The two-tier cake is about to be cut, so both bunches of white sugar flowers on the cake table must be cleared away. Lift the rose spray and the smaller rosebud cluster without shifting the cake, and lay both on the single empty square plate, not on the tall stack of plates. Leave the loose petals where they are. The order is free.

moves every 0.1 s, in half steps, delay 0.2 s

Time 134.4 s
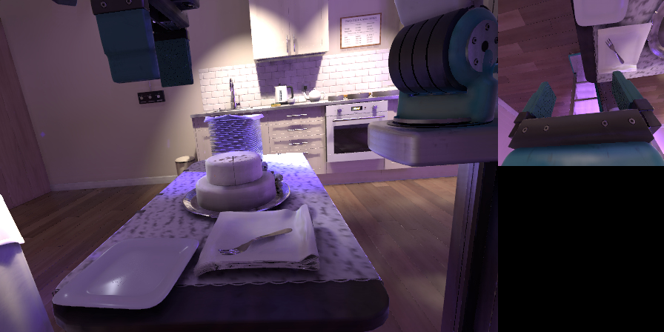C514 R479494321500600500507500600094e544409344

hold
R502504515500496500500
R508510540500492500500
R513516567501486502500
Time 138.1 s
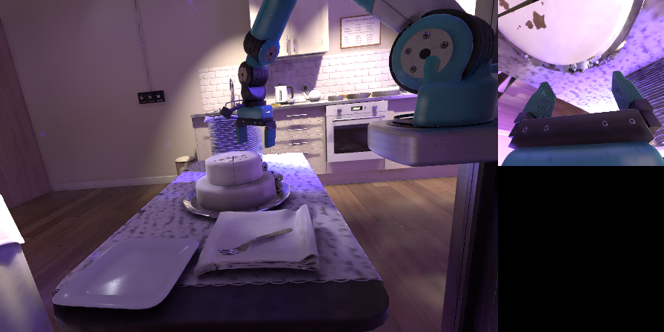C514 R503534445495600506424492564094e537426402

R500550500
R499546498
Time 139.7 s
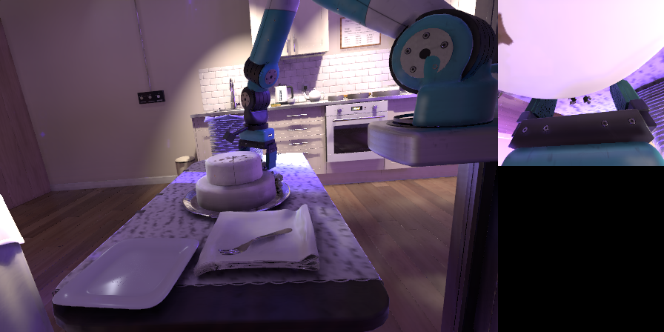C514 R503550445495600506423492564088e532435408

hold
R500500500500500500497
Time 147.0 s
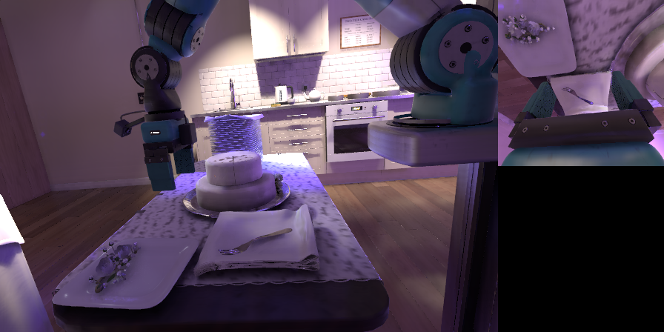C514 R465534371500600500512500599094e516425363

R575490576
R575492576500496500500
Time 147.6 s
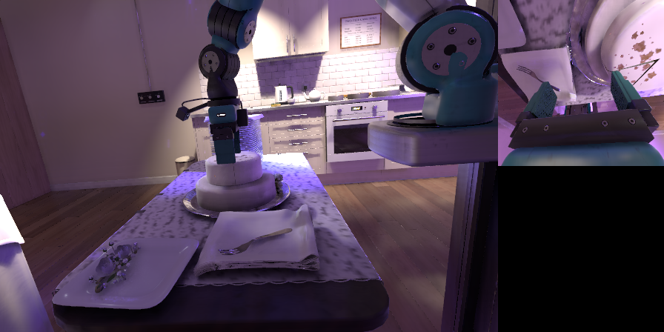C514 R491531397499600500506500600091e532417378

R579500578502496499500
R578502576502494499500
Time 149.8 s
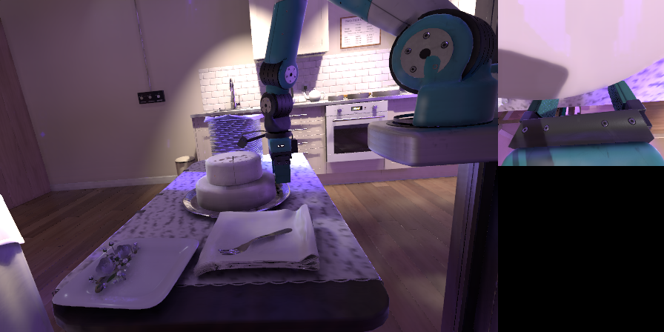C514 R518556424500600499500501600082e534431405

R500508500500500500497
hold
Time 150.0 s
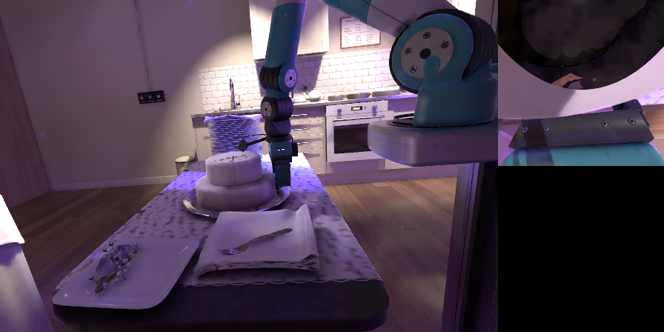C514 R518558424500600500500500600079e532433407

R500502500
R500500500502500499497
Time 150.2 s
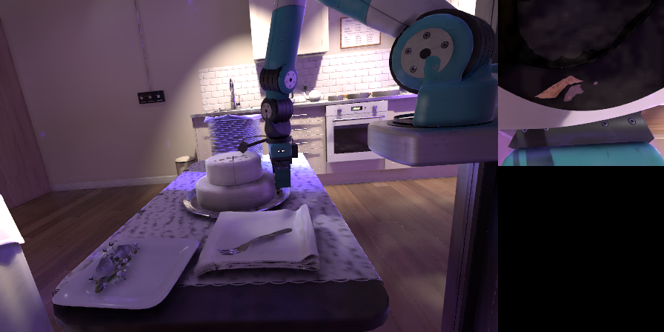C514 R518559424500600500500500600076e532434407

hold
R500500500500500500497
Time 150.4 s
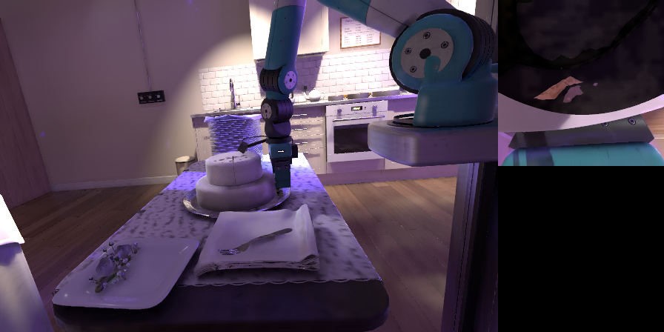C514 R518559424500600500500500600073e532434407

hold
R500500500500500500497
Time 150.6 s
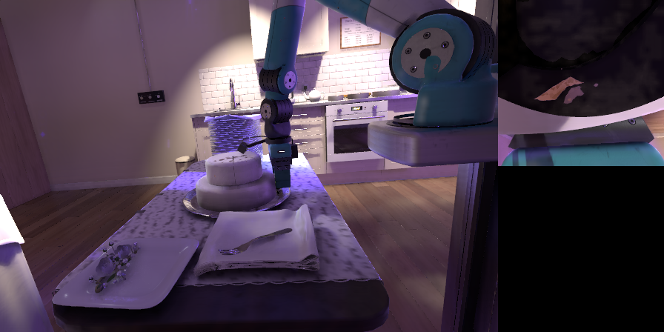C514 R518559424500600500500500600070e532434407

hold
R500500500500500500497
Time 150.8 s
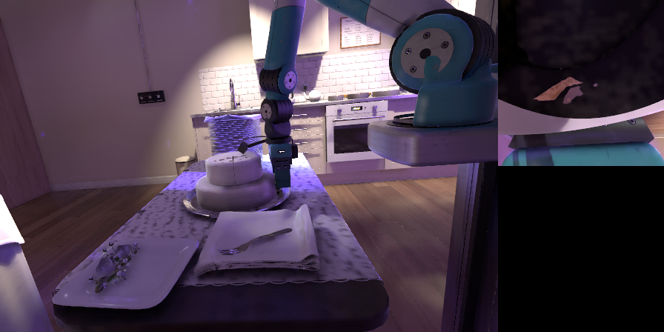C514 R518559424500600500500500600067e532434407

hold
R500500500500500500497
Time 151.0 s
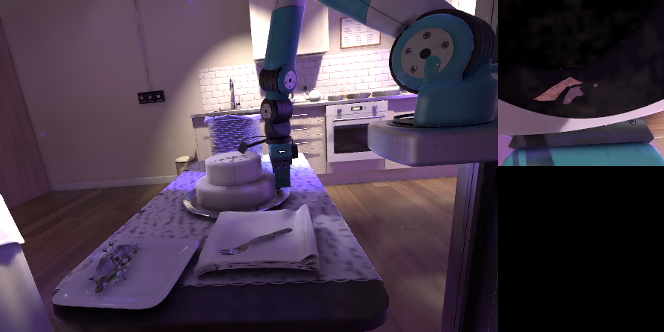C514 R518559424500600500500500600065e532434407

hold
R500500500500500500497
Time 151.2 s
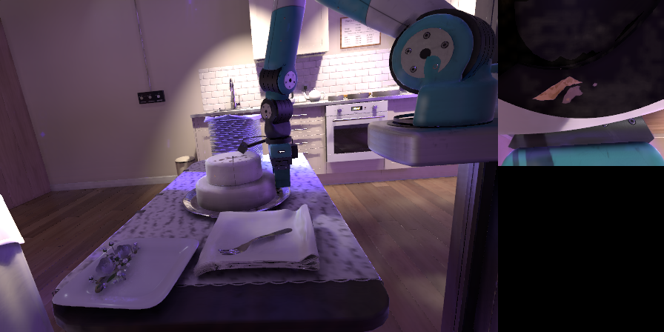C514 R518559424500600500500500600064e532434407

hold
R500500500500500500497
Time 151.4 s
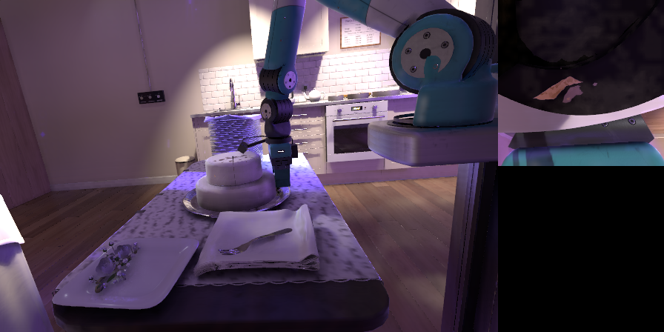C514 R518559424500600500500500600062e532434407

hold
R500500500500500500497
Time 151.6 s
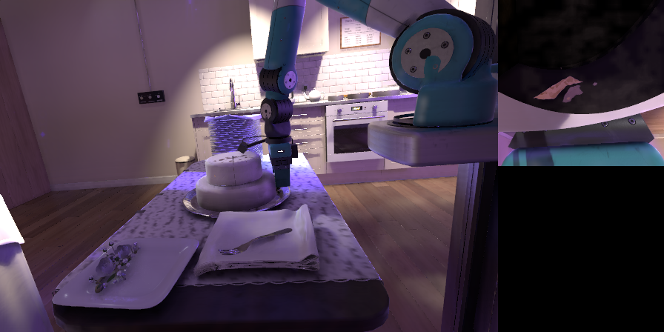C514 R518559424500600500500500600061e532434407

R500498500500500500496
R504484500500500500508
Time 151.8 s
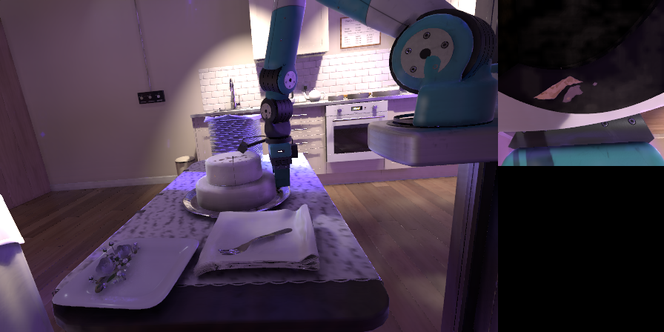C514 R518559424500600500500500600059e532434407

R507464500
R507436500500500500508
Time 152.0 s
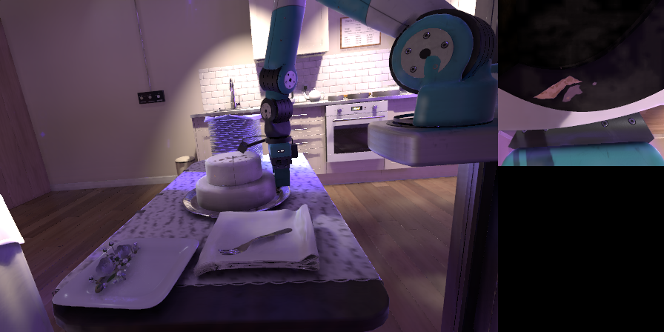C514 R518558424500600500500500600057e532434407

R504414500
R503400498
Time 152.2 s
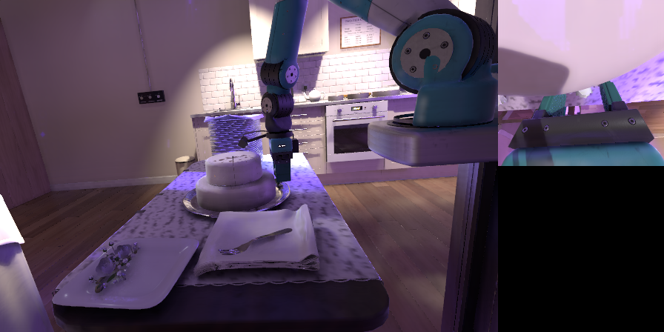C514 R519554424500600500500500600057e534431406

R501394497
R489400483
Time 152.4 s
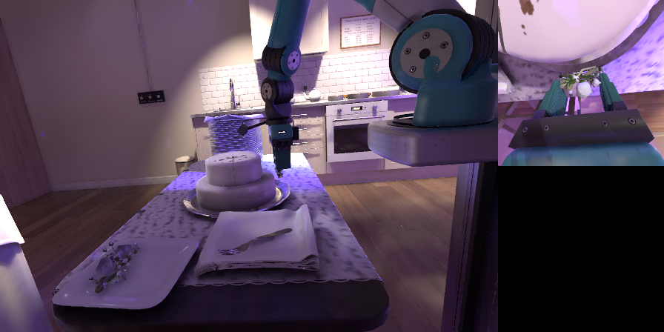C514 R519544424500600500500500600057e538425401

R473412465500502500500
R452440442500504500500
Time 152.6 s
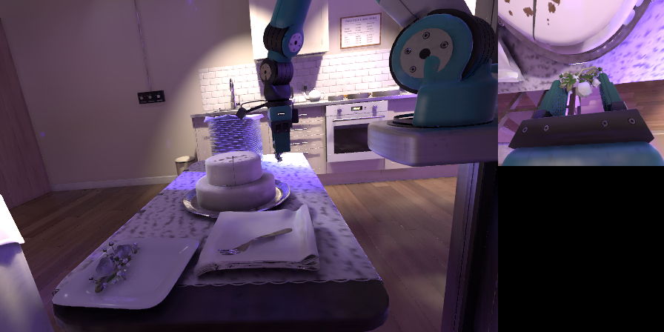C514 R519530423500600500500500600056e546415390

R439472425500504500500
R431492416500504500500
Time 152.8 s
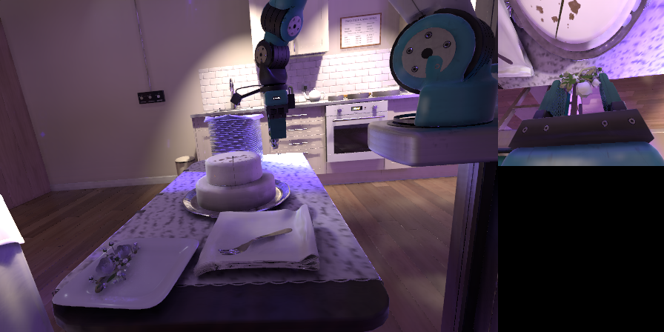C514 R516524419500600500501500600056e547413386

R430498414500506500500
R430502414498506501500
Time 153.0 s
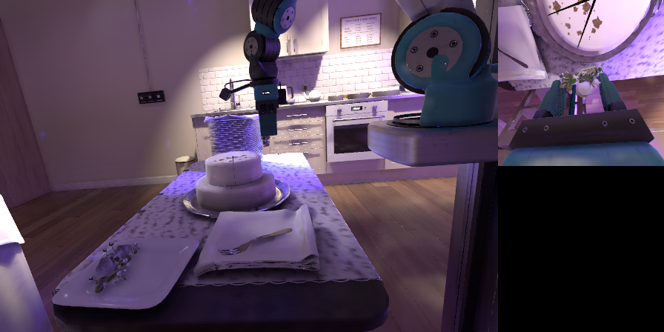C514 R509522411500600500503500600056e546411380

R431506416498504501500
R431508416498504501508
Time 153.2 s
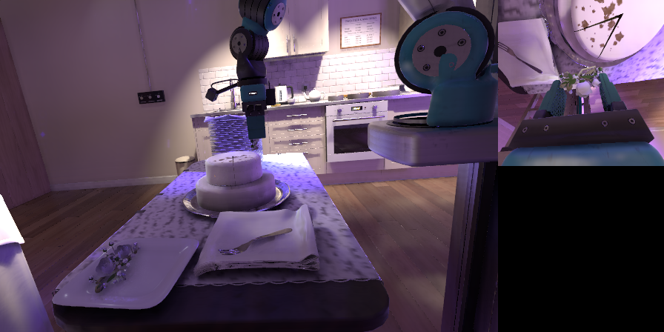C514 R500522400500600500506500600056e542411374

R432512417500506500500
R432516413500506500500
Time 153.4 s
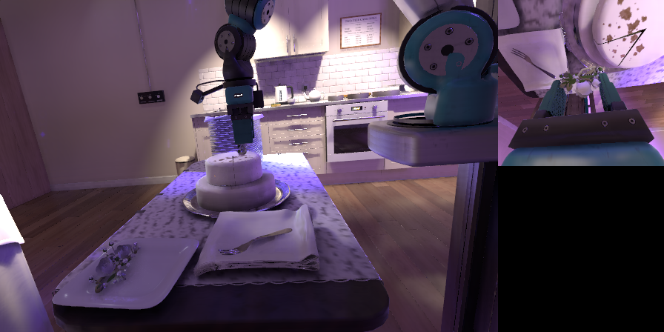C514 R495523393500600500507500600056e540411372

R433518415498504501500
R432520417498504501500
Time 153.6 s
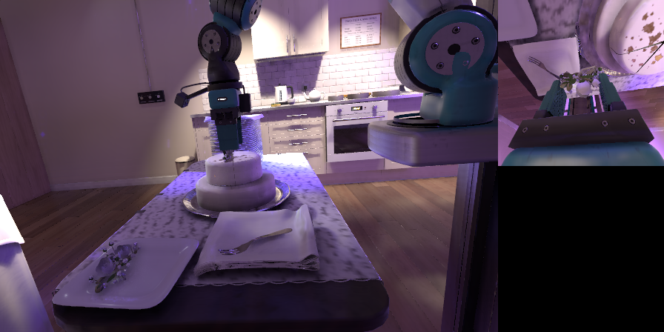C514 R488524384500600501509499600055e535413369

R432524417500504500500
R433526419500506500500
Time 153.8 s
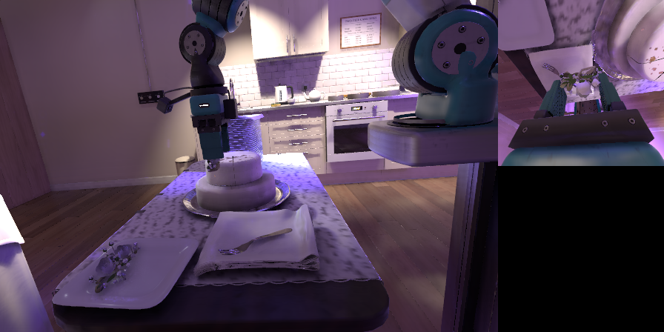C514 R479527373500600500511500599055e528416364

R432526417
R432528417498504501500
